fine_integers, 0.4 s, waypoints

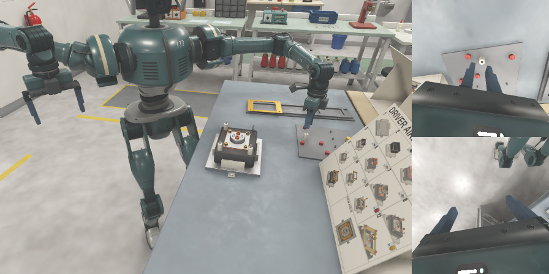R 250 -379 235, 0 0 -100, -18 98 0, 110. L 455 449 85, 1 -1 -100, -46 89 -1, 24. Base. Camera 1041 -315 604, -73 39 -56, 46 89 1
24958,-37913,23507,2860,-31249,-6,11000,45452,44865,8491,-7476,30450,-176,2424,0,0,0

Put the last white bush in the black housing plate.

24979,-37919,23491,2861,-31244,-2,11000,45481,45448,3696,-7561,30422,-67,2424,-11,18,-4
